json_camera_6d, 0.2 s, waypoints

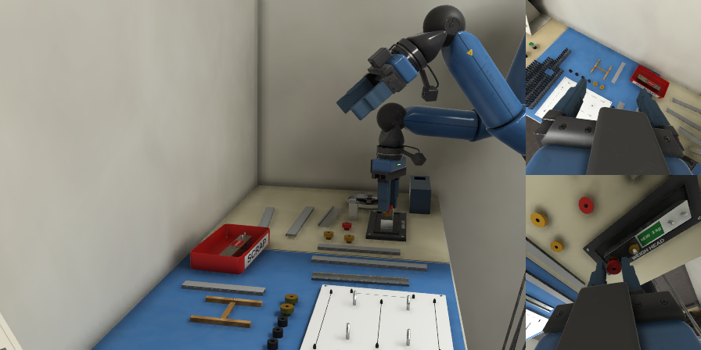R 319 76 1623, -1 98 21, 62 -16 76, 31. L 166 -126 1174, -75 66 4, -13 -21 97, 94. Base. Camera 497, 0 -98 -21
{"right": {"position": [0.319, 0.076, 1.623], "rotation": [-0.782, -0.137, 0.609, 0.624, -0.161, 0.765], "gripper": 0.031}, "left": {"position": [0.166, -0.126, 1.174], "rotation": [-0.652, -0.719, -0.243, -0.129, -0.210, 0.969], "gripper": 0.094}, "base": [0.000, 0.000, 0.000]}

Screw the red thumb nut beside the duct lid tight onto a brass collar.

{"right": {"position": [0.319, 0.075, 1.623], "rotation": [-0.978, -0.050, 0.204, 0.209, -0.204, 0.956], "gripper": 0.031}, "left": {"position": [0.166, -0.126, 1.174], "rotation": [-0.651, -0.719, -0.243, -0.129, -0.210, 0.969], "gripper": 0.094}, "base": [0.000, 0.000, 0.000]}
